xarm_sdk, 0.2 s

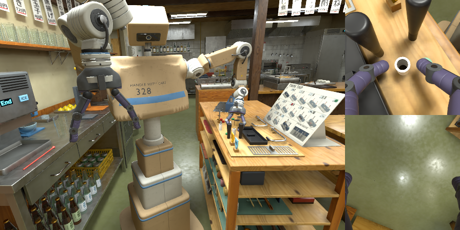R 489 -283 1140, 0 0 -100, 0 100 0, 126, tips 0 -74 146, 0 74 147. L 226 428 898, 36 -53 -77, -83 -56 0, 35, tips 0 26 146, 0 -25 146. Base. Camera 918 -317 1296, -85 42 -30, 46 89 -4
right.set_servo_cartesian([488.7, -282.7, 1139.6, -179.9, -0.1, -179.9])
right.set_gripper_position(850)
right.move_thumb(0.0, -74.4, 146.1)
right.move_index(0.0, 73.6, 146.7)
left.set_servo_cartesian([225.6, 428.1, 898.4, -180.0, -40.0, -55.7])
left.set_gripper_position(237)
left.move_thumb(0.0, 26.3, 145.9)
left.move_index(0.0, -25.4, 146.2)
base.move(0.0, 0.0, 0.0)

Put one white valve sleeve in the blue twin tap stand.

right.set_servo_cartesian([488.6, -282.7, 1139.5, -180.0, -0.1, -179.9])
left.set_servo_cartesian([225.5, 428.2, 898.6, -179.9, -39.8, -55.7])
left.set_gripper_position(226)
left.move_thumb(0.0, 23.9, 146.0)
left.move_index(0.0, -23.6, 146.3)
